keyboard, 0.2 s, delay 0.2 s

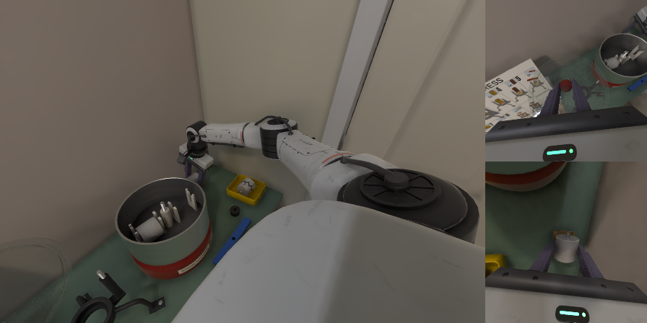R -203 562 616, -22 96 14, -81 -26 52, 55. L -366 281 81, -33 80 50, 83 0 55, 28. Base. Camera 599, 0 60 80, 100 0 0

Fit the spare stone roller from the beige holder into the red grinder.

R> r32 x10 L> x28
